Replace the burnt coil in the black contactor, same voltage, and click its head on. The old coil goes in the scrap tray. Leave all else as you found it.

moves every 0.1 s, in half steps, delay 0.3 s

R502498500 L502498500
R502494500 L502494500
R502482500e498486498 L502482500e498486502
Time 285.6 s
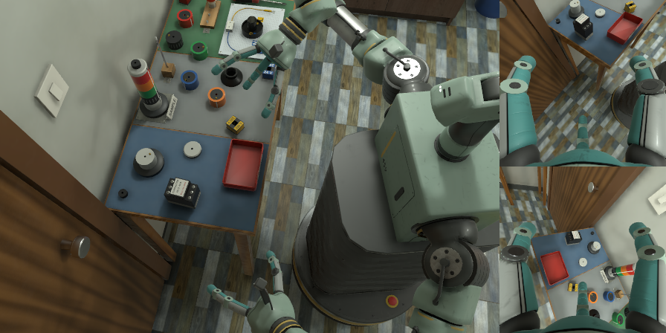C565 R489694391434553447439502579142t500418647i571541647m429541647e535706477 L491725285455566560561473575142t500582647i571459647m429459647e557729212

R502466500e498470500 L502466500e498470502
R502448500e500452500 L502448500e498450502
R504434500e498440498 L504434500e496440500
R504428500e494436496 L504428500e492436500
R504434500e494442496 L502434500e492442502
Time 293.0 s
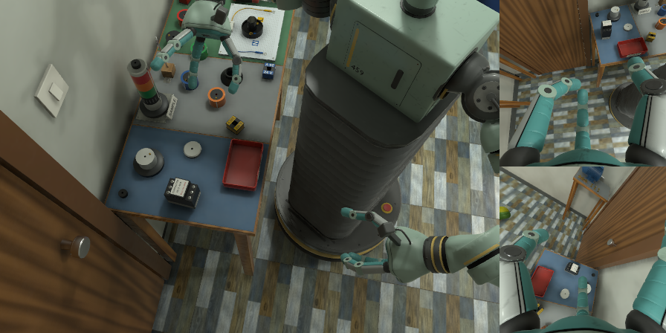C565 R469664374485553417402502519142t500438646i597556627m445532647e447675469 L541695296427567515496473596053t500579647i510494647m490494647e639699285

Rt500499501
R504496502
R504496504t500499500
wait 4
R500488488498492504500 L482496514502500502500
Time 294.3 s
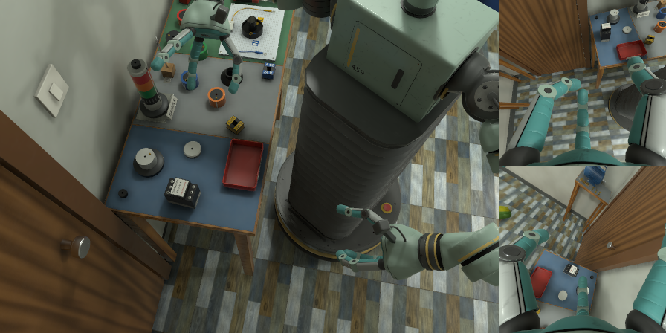C565 R469662371490551415401499511142t500436647i597556627m445532647e447676467 L536695299426565517497471596053t500579647i510494647m490494647e634701284

R466570454480474520500 L381572575502504506500e382574527
R462584464480482520500 L383574575498504504500
R458602476482488520500 L383576573494506504500
R454616486484496520500 L383578571490508502500
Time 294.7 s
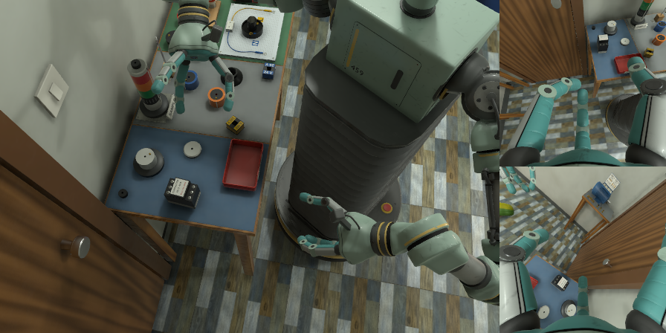C565 R465669361501543410401488493142t500436647i597556627m445532647e448687467 L516706310423561520498467594053t500579647i510494647m490494647e616711286

R454630496486500518500 L385580569486510502500
R454640506490506518500 L389580567484512502500e400544549
R458646518494510518500 L395578563482514504500
R462650528500512518500e552558556 L401574559482514504500
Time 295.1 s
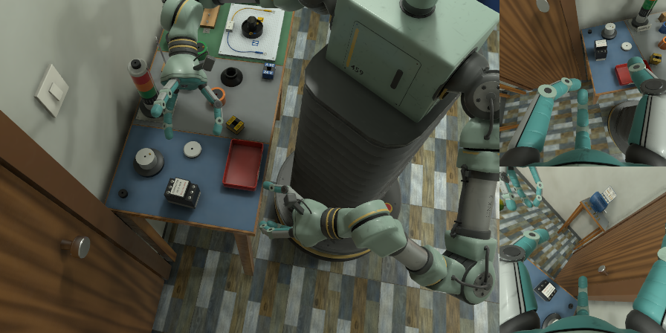C565 R459684358502535406403478490142t500436647i597556627m445532647e451697472 L500717319423561521502470595053t500579647i510494647m490494647e603718290

R468650536504514516500 L406570555482514504500
R474650542506514516500 L412568551482514504500
R480650546508514514500 L416568549480514504500
R484648550510514514500 L418568547480516506500
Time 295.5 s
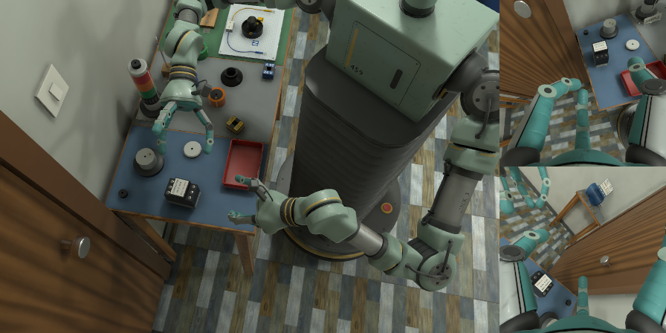C565 R451707360494532405405469495142t500436647i597556627m445532647e459707482 L482729329424562521510479597053t500579647i510494647m490494647e588725297

R490644550514512514500 L420566545480516506500e438522557
R494640548514512512500 L424564541482514506500
R496624540514510512500 L432560537486512506500
R498606530512510508500 L442554531488510504500
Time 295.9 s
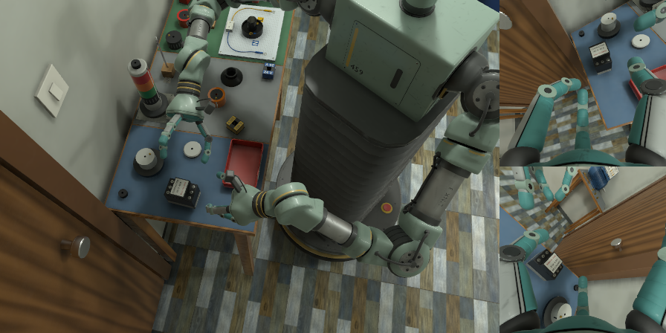C565 R447734369484536408408461501142t500436647i597556627m445532647e470716492 L466742338424562521519491598053t500579647i510494647m490494647e575728307

R498582516510506506500 L452546522492508504500
R500562502506504504500 L462538516494504502500
R500538498 L476524510
R502518496 L490512506
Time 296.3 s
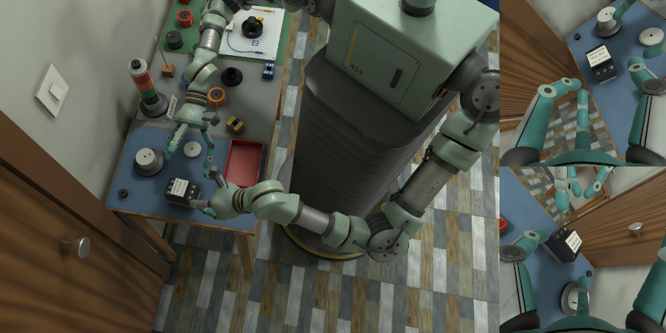C565 R445753374477541412410456503142t500436647i597556627m445532647e477723494 L456752343424562521526499597053t500579647i510494647m490494647e567731315

hold
hold
hold
hold
